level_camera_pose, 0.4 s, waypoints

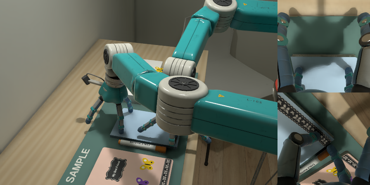R 99 589 625, 0 100 -3, -24 -3 -97, 21, tips 0 -17 124, 96 0 108, 0 17 123, -96 0 108. L -88 587 727, -16 99 4, -50 -12 86, 126, tips 0 73 123, 73 0 123, 0 -73 123, -73 0 123. Camera 625, 0 57 82, 100 0 0
R525647406500600497476497403021t500500500i500500500m500500500r500500500 L478647432484599504450488586126t500500500i500500500m500500500r500500500

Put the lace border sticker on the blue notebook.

R524647405499600495476495403021i500500501m500500501r500500501 L478648432483598504450488585126m500502500r503500501
